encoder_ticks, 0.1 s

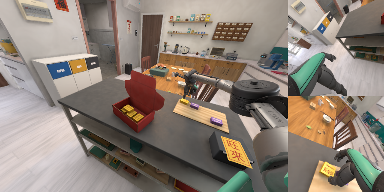R joints 105 57 -114 46 71 -63 67, 587 -644 77, -1 1 -100, 36 -93 -1, 59, tips 15 10 124, 24 84 125, 6 84 126, -10 40 66, -21 39 59. L joints 30 61 8 126 62 -100 28, 448 334 208, 0 0 -100, -100 0 0, 96, tips 15 12 123, 23 -106 124, 6 -106 125, -10 -40 66, -22 -39 60. Torso joints 239. Base. Head -25 25. Camera 143 -39 463, 76 -38 -53, -42 -91 6
3248,2700,752,2576,2861,1330,2806,59,15,10,124,24,84,125,6,84,126,-10,40,66,-21,39,59,2390,2741,2133,3481,2755,915,2366,96,15,12,123,23,-106,124,6,-106,125,-10,-40,66,-22,-39,60,239,0,0,2048,1763,2333

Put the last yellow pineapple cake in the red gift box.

3222,2695,765,2559,2858,1349,2807,59,15,10,124,24,83,125,6,84,126,-10,40,65,-21,39,59,2387,2740,2134,3481,2753,917,2365,96,15,12,123,23,-106,124,6,-106,125,-10,-40,66,-21,-38,60,240,0,0,2048,1764,2333
